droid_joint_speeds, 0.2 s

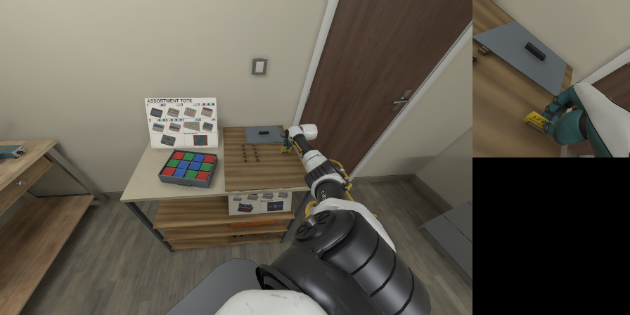R joints 23 55 47 47 -45 3, 420 -755 55, 5 -4 -100, 81 -59 7, 0, tips 15 39 124, 24 53 125, 6 53 126, -10 40 63, -21 39 56. Torso joints 395. Base. Head -40 43. Camera 61 -60 661, 55 -46 -69, -64 -77 1

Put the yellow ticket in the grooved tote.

[-0.15, 0.12, 0.26, 0.04, -0.10, 0.19, 1.00, 0.000, 0.000, 0.000, 0.000, 0.000, 0.000, 0.002, -0.006, -0.001, 0.000, 0.000, -0.006, -0.002, -0.003, -0.005, 0.000, 0.000, 0.000, 0.00, 0.00, 0.00]
